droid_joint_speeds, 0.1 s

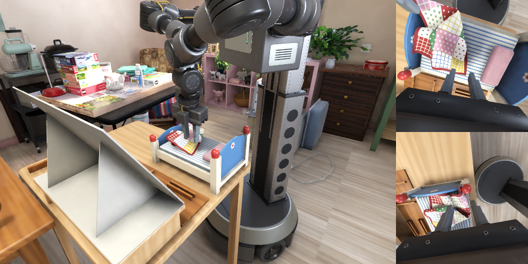R joints 94 -11 -107 107 -70 -6 83, 368 58 146, 5 5 -100, -83 -56 -7, 41. L joints 97 35 -120 122 -59 -4 28, 413 214 133, -5 -11 -99, -56 82 -6, 30. Torso joints 725. Base. Camera 610 848 491, -29 -84 -46, -94 34 -3

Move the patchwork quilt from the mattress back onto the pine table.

[-0.02, -0.03, -0.01, 0.01, -0.04, -0.02, 0.15, 0.63, -0.01, -0.06, 0.00, -0.04, -0.02, 0.06, -0.14, 0.72, 0.000, 0.000, 0.000, 0.00]
